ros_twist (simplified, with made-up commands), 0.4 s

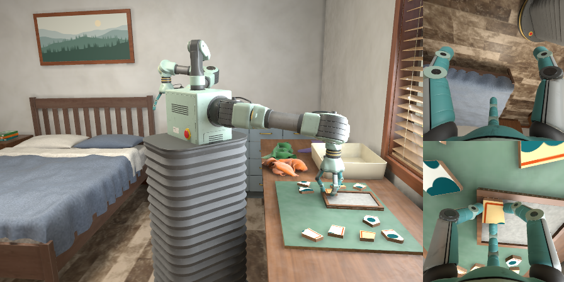R 421 -402 42, -1 1 -100, 40 -92 -1, 40, tips 0 -29 147, 24 13 147, -25 13 147. L 165 587 323, 0 0 -100, 0 -100 0, 142, tips 0 82 147, 71 -41 147, -71 -41 147. Base. Camera -708 -1206 584, 54 81 -23, 83 -56 -3

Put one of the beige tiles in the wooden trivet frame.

right_twist: {linear: {x: 0.000, y: 0.001, z: 0.003}, angular: {x: 0.00, y: 0.00, z: 0.00}}
right_gripper: {position: 0.044}
right_thumb: {thumb_x: 0.000, thumb_y: -0.024, thumb_z: 0.006}
right_index: {index_x: 0.022, index_y: 0.020, index_z: 0.008}
right_middle: {middle_x: -0.015, middle_y: 0.013, middle_z: 0.003}
left_twist: {linear: {x: 0.000, y: 0.000, z: 0.000}, angular: {x: 0.00, y: 0.00, z: 0.00}}
left_gripper: {position: 0.142}
left_thumb: {thumb_x: 0.000, thumb_y: 0.000, thumb_z: 0.000}
left_index: {index_x: 0.000, index_y: 0.000, index_z: 0.000}
left_middle: {middle_x: 0.000, middle_y: 0.000, middle_z: 0.000}
cmd_vel: {linear: {x: 0.000, y: 0.000}, angular: {z: 0.000}}
